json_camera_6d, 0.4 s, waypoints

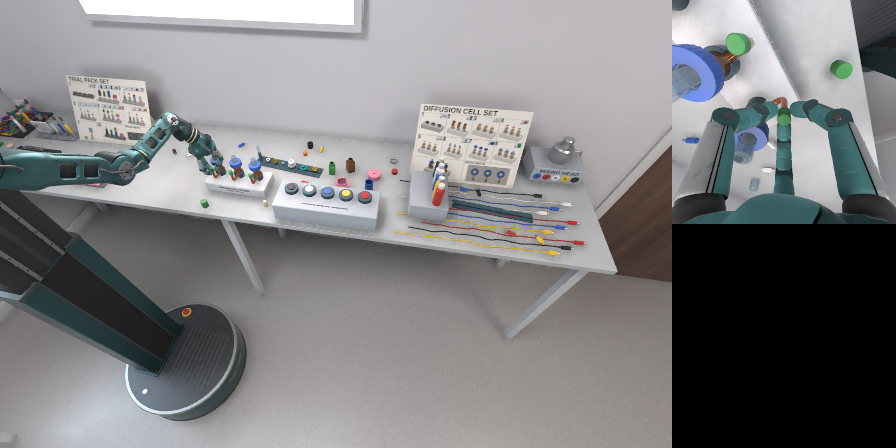R -505 -223 1304, 3 62 79, -94 28 -19, 17, tips 0 -17 152, 15 8 152, -14 8 152. Base. Camera 986, -3 -62 -79
{"arm": {"position": [-0.505, -0.223, 1.304], "rotation": [0.339, 0.733, -0.589, -0.940, 0.285, -0.188], "gripper": 0.017, "thumb": [0.000, -0.017, 0.152], "index": [0.015, 0.008, 0.152], "middle": [-0.014, 0.008, 0.152]}, "base": [0.000, 0.000, 0.000]}

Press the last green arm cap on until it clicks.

{"arm": {"position": [-0.505, -0.224, 1.303], "rotation": [0.340, 0.733, -0.589, -0.940, 0.285, -0.187], "gripper": 0.024, "thumb": [0.000, -0.020, 0.153], "index": [0.017, 0.010, 0.152], "middle": [-0.017, 0.010, 0.152]}, "base": [0.000, 0.000, 0.000]}
